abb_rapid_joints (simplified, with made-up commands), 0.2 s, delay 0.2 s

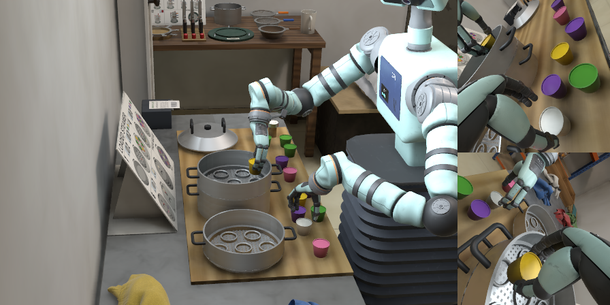R joints 51 16 -35 95 85 -97 -4, 469 43 155, 20 -1 -98, 1 100 -1, 34, tips 13 15 104, 18 61 105, 3 62 105. L joints 15 60 -30 130 74 -69 19, 353 193 79, 0 0 -100, -61 79 0, 56, tips 13 -5 105, 18 -74 106, 4 -74 105. Torso joints 283. Base. Camera 703 1670 999, -8 -89 -44, -100 9 1
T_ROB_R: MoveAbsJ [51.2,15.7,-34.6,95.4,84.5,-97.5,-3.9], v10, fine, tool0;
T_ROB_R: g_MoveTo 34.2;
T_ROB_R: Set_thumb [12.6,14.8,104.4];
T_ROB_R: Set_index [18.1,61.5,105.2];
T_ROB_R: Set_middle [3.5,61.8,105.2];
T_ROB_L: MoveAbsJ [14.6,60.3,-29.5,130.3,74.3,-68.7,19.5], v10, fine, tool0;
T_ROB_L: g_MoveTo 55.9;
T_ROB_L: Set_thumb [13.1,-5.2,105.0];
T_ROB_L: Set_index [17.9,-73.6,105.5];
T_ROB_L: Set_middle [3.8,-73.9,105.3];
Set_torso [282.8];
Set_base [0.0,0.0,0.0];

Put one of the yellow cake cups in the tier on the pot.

T_ROB_R: MoveAbsJ [49.7,15.4,-34.8,95.0,82.9,-95.6,-6.4], v30, fine, tool0;
T_ROB_R: g_MoveTo 19.1;
T_ROB_R: Set_thumb [13.9,31.2,101.3];
T_ROB_R: Set_index [17.8,51.1,103.2];
T_ROB_R: Set_middle [3.2,55.8,103.6];
T_ROB_L: MoveAbsJ [14.6,60.3,-29.5,130.2,74.4,-68.6,19.3], v10, fine, tool0;
T_ROB_L: g_MoveTo 55.6;
T_ROB_L: Set_thumb [13.1,-5.3,105.0];
T_ROB_L: Set_index [17.8,-73.5,105.5];
T_ROB_L: Set_middle [3.9,-74.5,105.3];
